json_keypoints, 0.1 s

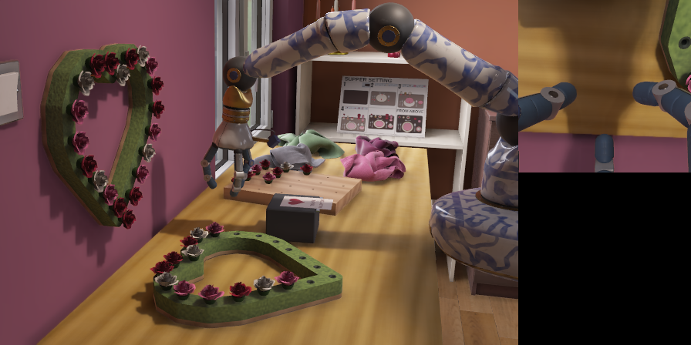R 672 35 117, 10 0 -100, 46 89 4, 55, tips 0 -35 147, 31 18 147, -31 18 147. Base. Camera 302 1366 529, 21 -94 -27, -97 -22 1
{"arm": {"points": [660.4, 35.2, 236.9, 654.8, 1.6, 115.9, 689.2, 68.3, 119.1], "thumb": [0.0, -35.3, 146.7], "index": [30.9, 17.6, 146.7], "middle": [-31.1, 17.6, 146.9]}, "base": [0.0, 0.0, 0.000]}

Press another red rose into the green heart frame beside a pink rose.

{"arm": {"points": [660.4, 35.6, 236.7, 654.8, 2.1, 115.7, 689.3, 68.7, 118.9], "thumb": [0.0, -35.4, 146.6], "index": [31.1, 17.4, 147.2], "middle": [-31.2, 17.5, 146.9]}, "base": [0.0, -51.1, 0.000]}
